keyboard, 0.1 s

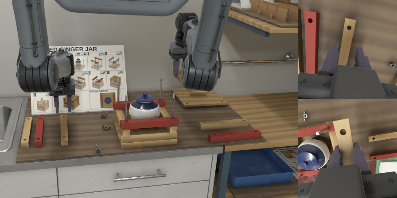R 139 438 1353, -4 98 17, 97 0 23, 25. L -316 588 1301, -4 99 17, 97 0 22, 36. Base. Camera 680, 2 38 92, 100 -4 0

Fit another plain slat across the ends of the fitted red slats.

R> a2 f1 x25
